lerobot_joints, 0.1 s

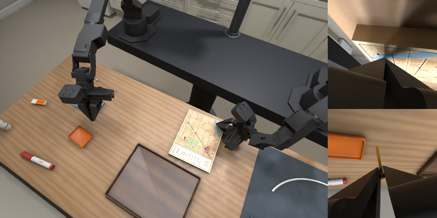R joints 25 33 71 1 42 -3, 620 -206 101, 51 25 -82, -46 89 -2, 4. L joints 24 23 113 66 56 -124, 371 161 30, -18 -75 -63, 97 -22 -1, 0. Camera 704 138 610, -42 -27 -87, -54 84 -1
{"right_j1.pos": 25.1, "right_j2.pos": 32.6, "right_j3.pos": 71.3, "right_j4.pos": 0.7, "right_j5.pos": 41.5, "right_j6.pos": -2.9, "right_grip.pos": 6, "left_j1.pos": 24.1, "left_j2.pos": 22.7, "left_j3.pos": 113.2, "left_j4.pos": 66.1, "left_j5.pos": 56.1, "left_j6.pos": -124.2, "left_grip.pos": 0}

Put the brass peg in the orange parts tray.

{"right_j1.pos": 21.3, "right_j2.pos": 36.7, "right_j3.pos": 66.1, "right_j4.pos": -0.5, "right_j5.pos": 44.6, "right_j6.pos": -1.8, "right_grip.pos": 0, "left_j1.pos": 24.1, "left_j2.pos": 22.7, "left_j3.pos": 113.2, "left_j4.pos": 66.1, "left_j5.pos": 56.1, "left_j6.pos": -124.2, "left_grip.pos": 0}
